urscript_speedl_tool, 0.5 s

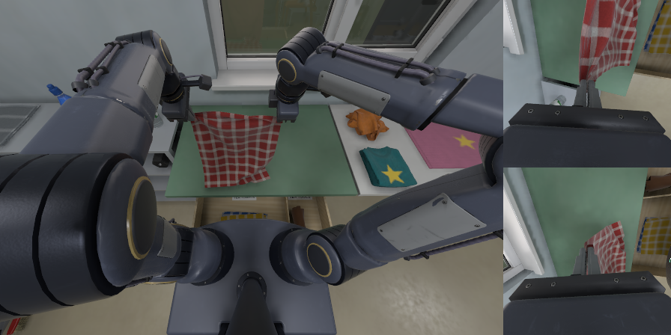R 89 375 398, 0 94 34, 0 34 -94, 2. L -191 374 399, 0 94 33, 0 33 -94, 2. Base. Head 0 60. Camera 1481, 0 87 50, 100 0 0

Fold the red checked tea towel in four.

speedl(in_tool([0.000, -0.057, 0.110, -0.04, -0.01, 0.00]), a=5) # right
rq_move(251) # right
speedl(in_tool([0.000, -0.057, 0.110, -0.03, 0.00, 0.01]), a=5) # left
rq_move(250) # left
set_base([0.000, 0.000, 0.000])
set_head([0.00, 0.00])
